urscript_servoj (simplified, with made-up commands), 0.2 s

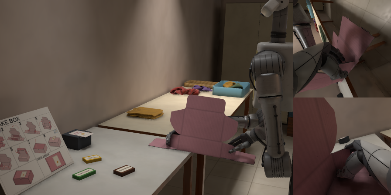R joints -1 27 -25 103 81 -21 -1, 535 -105 811, 15 87 -47, 95 0 31, 47, tips 14 20 133, 27 85 135, 6 81 135, -12 88 132. L joints -11 5 -89 101 -60 -70 -10, 232 -124 812, 77 30 -57, -23 95 20, 36, tips 14 -23 134, 25 -77 136, 7 -75 136, -11 -75 131. Torso joints 800. Base. Camera -40 1653 1429, 38 -90 -19, -92 -40 2
right: servoj([-0.0139, 0.4764, -0.4374, 1.8026, 1.4100, -0.3599, -0.0109])
right: rq_move(140)
right: set_thumb([0.014, 0.020, 0.133])
right: set_index([0.027, 0.085, 0.135])
right: set_middle([0.006, 0.081, 0.135])
right: set_ring([-0.012, 0.088, 0.132])
left: servoj([-0.1931, 0.0890, -1.5556, 1.7692, -1.0478, -1.2212, -0.1676])
left: rq_move(166)
left: set_thumb([0.014, -0.023, 0.134])
left: set_index([0.025, -0.077, 0.136])
left: set_middle([0.007, -0.075, 0.136])
left: set_ring([-0.011, -0.075, 0.131])
set_torso([0.800])
set_base([0.000, 0.000, 0.0000])

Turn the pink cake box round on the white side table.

right: servoj([-0.0182, 0.4704, -0.4359, 1.7792, 1.4711, -0.3429, -0.0732])
right: rq_move(147)
right: set_thumb([0.013, 0.020, 0.134])
right: set_index([0.025, 0.078, 0.135])
right: set_ring([-0.012, 0.087, 0.132])
left: servoj([-0.1891, 0.0876, -1.5481, 1.7692, -1.0434, -1.2201, -0.1693])
left: rq_move(188)
left: set_thumb([0.015, -0.029, 0.133])
left: set_index([0.025, -0.073, 0.135])
left: set_middle([0.007, -0.074, 0.136])
left: set_ring([-0.011, -0.074, 0.131])
set_torso([0.799])
set_base([0.000, 0.000, 0.0001])
